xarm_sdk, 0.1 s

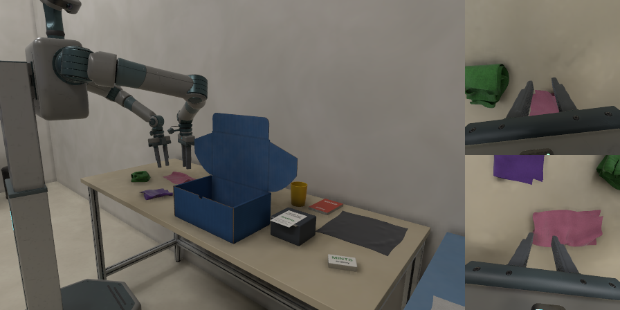R 598 -51 101, 0 0 -100, 17 98 0, 44. L 581 196 57, 3 -17 -98, 99 17 0, 44. Base. Camera -204 -1446 528, 61 76 -23, 78 -62 0
right.set_servo_cartesian([598.3, -50.7, 100.8, 179.9, 0.2, 170.0])
right.set_gripper_position(289)
left.set_servo_cartesian([581.1, 196.2, 56.7, 179.7, 10.0, 99.8])
left.set_gripper_position(292)
base.move(0.0, 0.0, 0.0)

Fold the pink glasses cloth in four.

right.set_servo_cartesian([598.0, -50.8, 101.1, 179.9, 0.2, 169.5])
left.set_servo_cartesian([581.9, 195.8, 56.6, 179.8, 10.0, 99.0])
